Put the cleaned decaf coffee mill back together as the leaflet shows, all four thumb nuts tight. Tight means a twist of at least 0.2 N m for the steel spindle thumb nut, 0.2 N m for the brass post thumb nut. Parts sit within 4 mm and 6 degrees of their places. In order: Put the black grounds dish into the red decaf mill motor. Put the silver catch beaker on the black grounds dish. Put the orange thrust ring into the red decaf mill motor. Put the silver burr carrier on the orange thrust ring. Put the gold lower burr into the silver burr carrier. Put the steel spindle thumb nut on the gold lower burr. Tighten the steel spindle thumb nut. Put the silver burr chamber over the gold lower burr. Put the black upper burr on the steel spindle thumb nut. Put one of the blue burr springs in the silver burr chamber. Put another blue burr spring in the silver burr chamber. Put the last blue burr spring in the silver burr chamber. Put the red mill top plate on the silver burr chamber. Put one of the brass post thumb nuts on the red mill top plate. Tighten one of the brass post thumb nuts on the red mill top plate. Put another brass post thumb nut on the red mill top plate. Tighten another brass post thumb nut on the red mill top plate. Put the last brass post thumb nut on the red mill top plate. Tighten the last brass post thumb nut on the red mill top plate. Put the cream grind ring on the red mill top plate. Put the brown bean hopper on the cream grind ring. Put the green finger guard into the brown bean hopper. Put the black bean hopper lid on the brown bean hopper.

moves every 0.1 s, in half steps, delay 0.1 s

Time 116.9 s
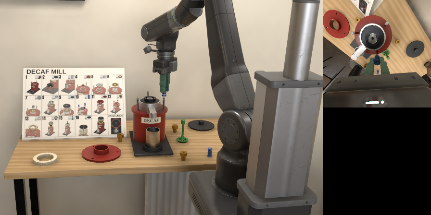C519 R507611625500600500550500587017e537505551

R502510499
R502510499
R500510497
R500510497
R500508497
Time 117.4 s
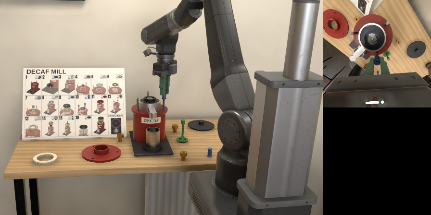C519 R507614625500600500550500587017e536506552

R502508499
R503510498
R503510498
hold
hold
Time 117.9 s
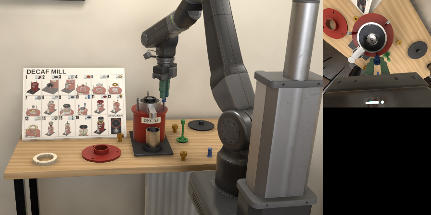C519 R507617625500600500550500587017e536507554

hold
R502516499
R502532499
R500538497
R500532497
R502522496
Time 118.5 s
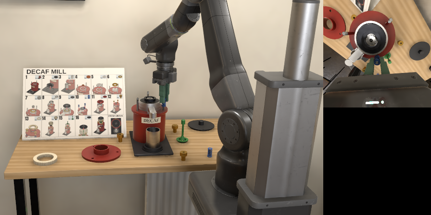C519 R507621626500600500550500586017e534508556

R502510499500500500510
R502502499500500500507
hold
hold
R502494499
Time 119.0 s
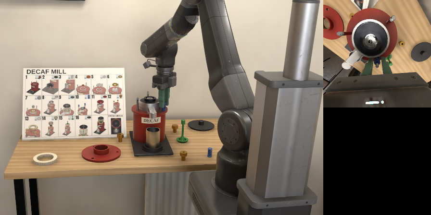C519 R507626625500600500550500587025e533509558

R502478499
R503458498
R505440494500502500500
R513434491500506500500
R529458479500516500500
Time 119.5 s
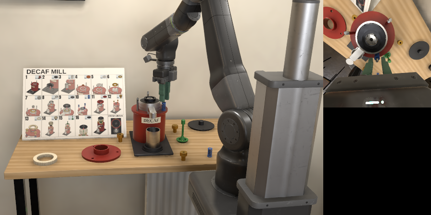C519 R507618625500600500551500586024e535507554

R548490468500526500508
R564526456500536500500
R574550449500542500500
R577560447500542500500
R577562447500542500500
